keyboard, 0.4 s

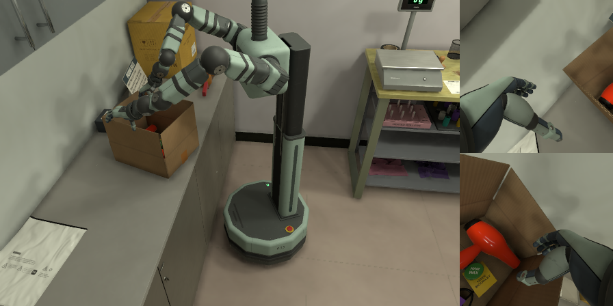R -414 855 1394, 4 100 -3, -92 4 40, 55, tips 13 6 105, 18 73 106, 4 74 105, -10 74 102. L -451 766 1111, -31 92 23, 88 37 -30, 81, tips 12 11 103, 18 -90 104, 3 -89 105, -11 -90 102. Base. Camera 1895, -3 64 76, 100 4 0

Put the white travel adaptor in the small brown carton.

R> d1 r42 w71 q6 l1
